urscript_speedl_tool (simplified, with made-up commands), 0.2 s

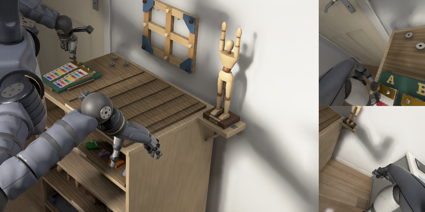R -40 852 1114, 0 100 0, 84 0 55, 96, tips 15 -12 123, 21 106 124, 4 106 125, -13 107 122, -28 104 102. L -331 1030 2040, 0 100 1, 0 1 -100, 14, tips 15 -26 124, 15 -67 126, 6 -43 74, -10 -40 66, -21 -39 59. Base. Camera 1109, 2 53 85, 100 -4 0

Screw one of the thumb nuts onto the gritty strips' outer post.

right: speedl(in_tool([0.000, 0.000, 0.000, 0.00, 0.00, 0.00]), a=5)
right: rq_move(0)
right: set_thumb([0.000, 0.000, 0.000])
right: set_index([0.000, 0.000, 0.000])
right: set_middle([0.000, 0.000, 0.000])
right: set_ring([0.000, 0.000, 0.000])
right: set_little([0.000, 0.000, 0.000])
left: speedl(in_tool([0.001, 0.001, -0.003, -0.02, 0.00, -0.03]), a=5)
left: rq_move(219)
left: set_thumb([0.000, 0.000, 0.000])
left: set_index([0.000, 0.000, 0.000])
left: set_middle([0.000, 0.000, 0.000])
left: set_ring([0.000, 0.000, 0.000])
left: set_little([0.000, 0.000, 0.000])
set_base([0.000, 0.000, 0.00])
